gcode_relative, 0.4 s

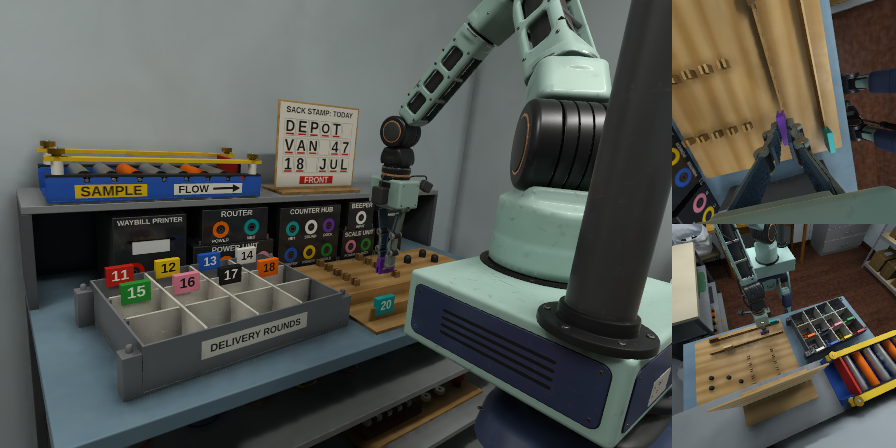R 446 -163 886, 0 -1 -100, -100 2 0, 11. Base. Camera -196 522 1171, 75 -62 -23, -62 -78 9

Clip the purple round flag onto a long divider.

G91 G1 X1.3 Y66.0 Z41.8 A-0.1 B-0.3 C0.9 S0.0
